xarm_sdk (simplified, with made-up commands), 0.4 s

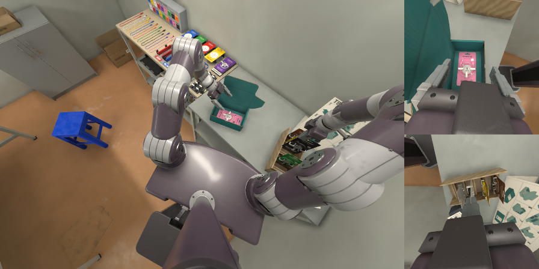R 386 -335 292, 0 -4 -100, 98 -19 1, 0. L 495 80 199, -1 -74 -67, -99 11 -11, 94. Base. Camera -7 21 895, 33 14 -93, 39 -92 0
right.set_servo_cartesian([386.3, -334.9, 292.0, 179.5, 2.0, 79.1])
right.set_gripper_position(4)
left.set_servo_cartesian([495.3, 80.0, 199.2, -171.1, -47.0, -103.0])
left.set_gripper_position(850)
base.move(0.0, 0.0, 0.0)

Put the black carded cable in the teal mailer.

right.set_servo_cartesian([405.3, -250.0, 291.4, 181.1, 0.3, 75.6])
left.set_servo_cartesian([492.4, 90.6, 212.0, -166.9, -55.6, -108.1])
